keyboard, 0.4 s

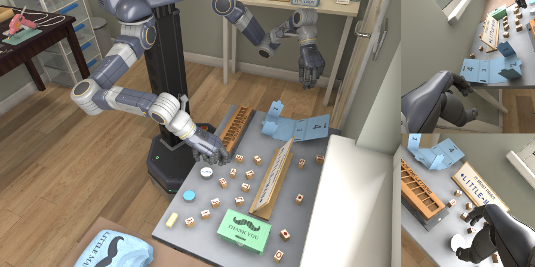R -14 709 625, 0 100 0, 98 0 -18, 58, tips 15 10 124, 24 83 125, 6 83 125, -10 40 66, -21 39 60. L 358 664 955, -1 100 -9, -15 9 99, 34, tips 15 -22 124, 24 -71 126, 6 -71 125, -10 -41 65, -21 -39 59. Base. Camera 779, -4 69 72, 100 6 0

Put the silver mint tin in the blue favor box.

R> a7 f23 s6 L> d1 w3 q1 l1
